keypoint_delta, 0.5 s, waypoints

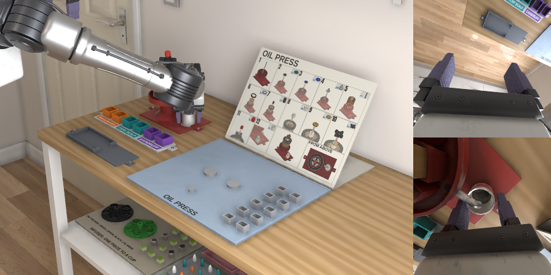R -54 799 1803, -1 94 33, 100 0 5, 53. L -421 449 1751, 0 100 0, 83 0 -56, 94. Base. Camera 837, 0 44 90, 100 -1 0

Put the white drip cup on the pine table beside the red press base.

R500472475460501497540501501 L500500500 B500500500
